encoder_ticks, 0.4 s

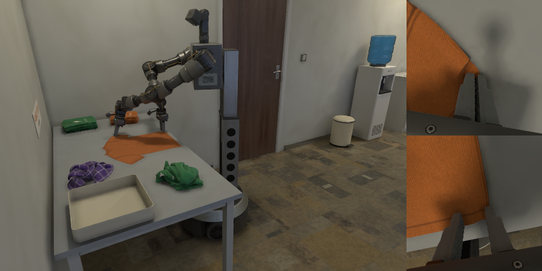R joints 77 -5 -122 99 -62 -17 -9, 359 -9 802, 0 0 -100, 38 -93 0, 28. L joints 53 -12 -43 28 -22 -65 82, 684 34 796, 32 14 -94, 38 -92 -1, 2. Torso joints 812. Base. Camera 205 1849 1454, -7 -93 -36, -100 8 -2
2927,1994,665,3177,1348,1852,1944,28,2649,1912,1557,2367,1801,1310,2983,2,812,0,0,2048

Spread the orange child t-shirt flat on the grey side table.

2918,1990,661,3164,1353,1850,1936,28,2651,1910,1555,2353,1807,1319,2978,1,812,0,0,2048
